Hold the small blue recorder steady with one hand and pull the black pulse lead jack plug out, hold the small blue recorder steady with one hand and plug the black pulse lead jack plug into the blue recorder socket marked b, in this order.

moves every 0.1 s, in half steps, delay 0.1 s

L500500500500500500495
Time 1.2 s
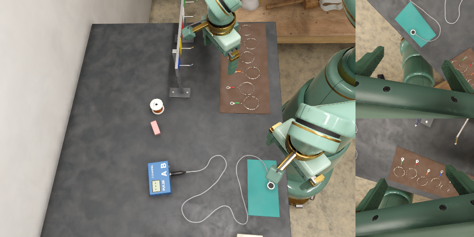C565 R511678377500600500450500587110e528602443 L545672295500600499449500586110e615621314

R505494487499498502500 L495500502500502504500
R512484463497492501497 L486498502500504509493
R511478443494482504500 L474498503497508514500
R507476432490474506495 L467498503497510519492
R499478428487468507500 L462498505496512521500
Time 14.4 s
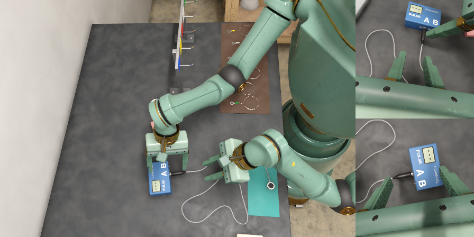C565 R468715306492590458402487489088e520700372 L497713302430571492489500599033e590717284

R472534470504500484500 L465498511
R482550473 L468498511501500503500
R491552478 L472498511
R497544483 L476498508
R500532487 L480498508
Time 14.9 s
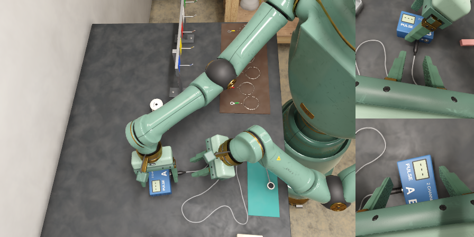C565 R463724298505592461401501489088e512687368 L488713305429570492489500599033e584714286

R500524491 L483498507
R500512496
R501504498 L497498501
hold
R502500501500500500462
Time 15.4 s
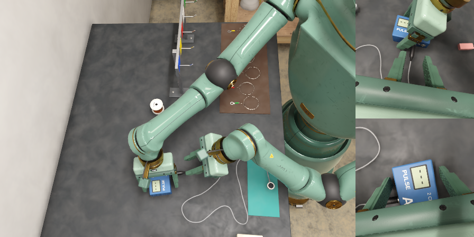C565 R462729296504592460401500489088e513686367 L485713306429570493489500599033e582712287

hold
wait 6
R503498499
hold
hold
hold
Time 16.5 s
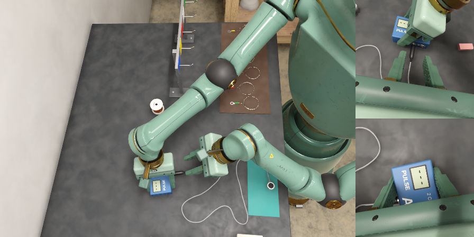C565 R463730296504592460401500489065e513687367 L485713306429570493489500599033e581712287

L487518498499500502500
L473538495
L465550494499498502500
L467552494
L475550496498498504500
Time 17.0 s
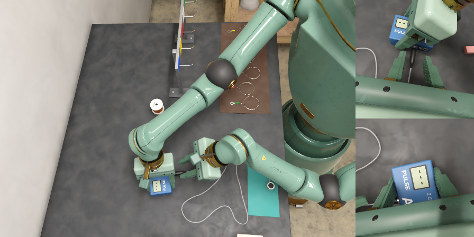C565 R463730296505592460401500489065e513687367 L479721306428569492489500599033e581712287

L484542496e501500494
L492532498
L494520499
L497512501
hold
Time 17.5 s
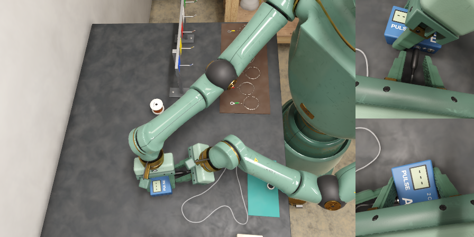C565 R463730296505592460401500489065e513687367 L475730305427568491488501599033e581712286

hold
L502498501500500500467
hold
hold
hold
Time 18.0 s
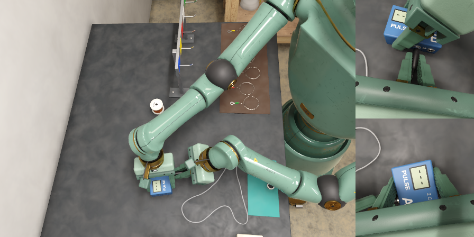C565 R463730296505592460401500489065e513687367 L475730305427568491488501599011e581712286

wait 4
L502498501
hold
hold
R497498501499500502500 L510498503
L521498504
L535498506
L547498508
R496498503 L549498509
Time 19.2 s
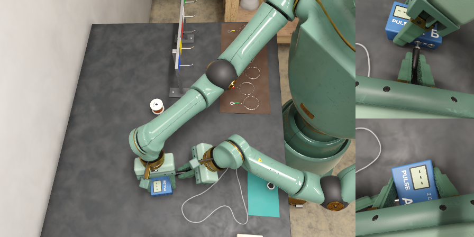C565 R463730295504592460401500489065e513687367 L479730305427568491488501599011e583713286

R502498501500500500500 L539500506
L523500503
hold
hold
hold
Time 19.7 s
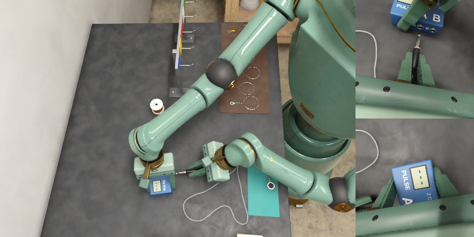C565 R463730296504592460401500489065e513687367 L486730306427568491488501599011e589717286

L499498511
L497498519
L494498526
L491498527
L489498521
L487498513
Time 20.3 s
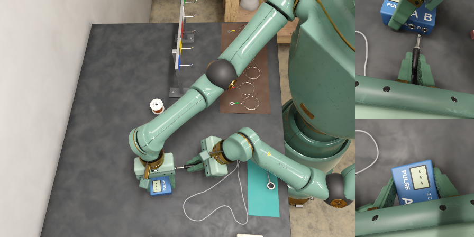C565 R463730296504592460401500489065e513687367 L485730311427568491488501599011e587717289

L487498504
L487498500
L487498498
L487498500
L491498500
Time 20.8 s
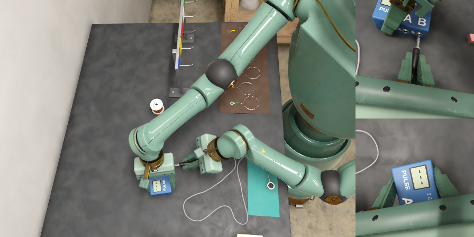C565 R463730296504592460401500489065e513687367 L481730312427568491488501599011e584715291

Le496494494
hold
hold
R502498501 L493500501
R504498502500502500500 L485500499
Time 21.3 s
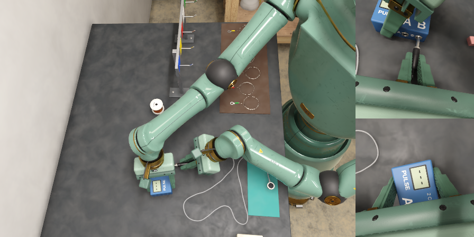C565 R463730296504592460401500489065e513687367 L480730312427568491488501599011e583714290

R506498501501504498500 L479498498
R509498500500504496500 L477498497
R509498500500504496500 L479498496
L478498495
L481500497
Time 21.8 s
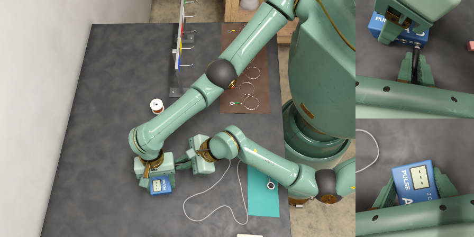C565 R463729296505591460401500489065e513687367 L476730312428568491488501599011e580712291

L486498497
L488498496
hold
hold
R507500499501504498500 L496498498
R504500497502502501500 L502498501499500502527
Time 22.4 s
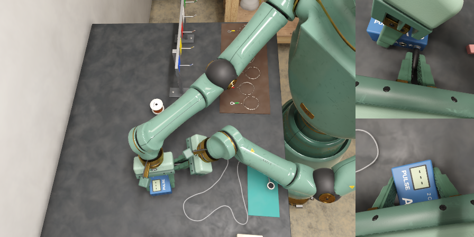C565 R462729296504591460401500489065e513687368 L474730312427568491488501599011e579711291

hold
R500498500500500500500
L502498501
L504494502
L508478502
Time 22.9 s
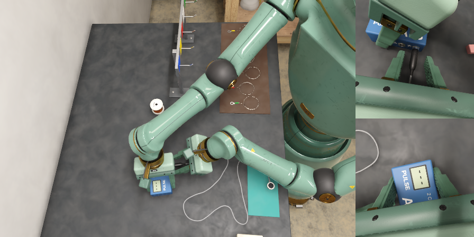C565 R463730296505592460401500489065e513687367 L474730312427568491488501599038e579712291

L514456503500500500506
L523436503
R502498501500500500519 L531424505500500500515e496498504
L536422505e495498506
R500496500 L536426505500500500510
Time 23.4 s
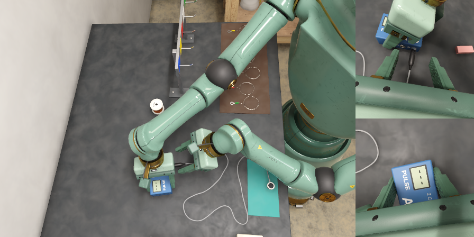C565 R463729296504592460401500489077e513687367 L479718313427568491488501599059e579712292

R500480500 L531438505
R500458500 L527452505
R502438501 L517472502
R502430501
R500428500
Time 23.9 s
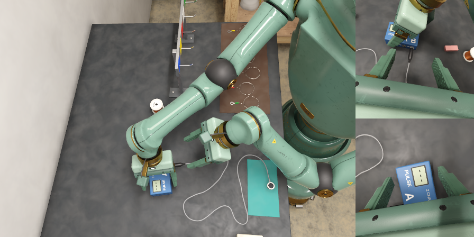C565 R463722296504592460401500489084e512685366 L486704314427568491489500599069e578712295

R500430500
R500438500
R502452501
R502472501
hold
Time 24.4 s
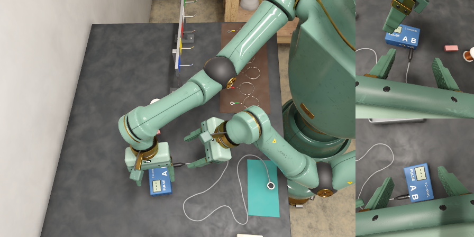C565 R462706296504592460401500489084e511679364 L486704314427568491488500599069e578712295

hold
hold
hold
hold
hold
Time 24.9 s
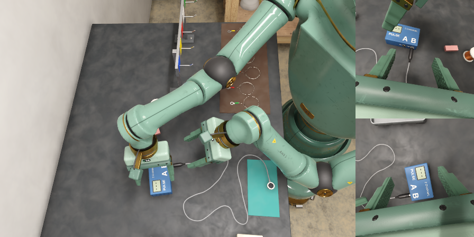C565 R463704296504592460401500489084e511678364 L486704314427568491488500599069e578712295

hold
hold
hold
hold
hold
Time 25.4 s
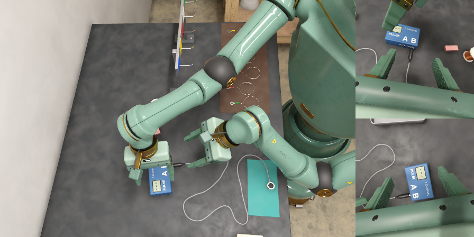C565 R463704296505592460401500489084e511678364 L486704314427568491488500599069e578712295

done
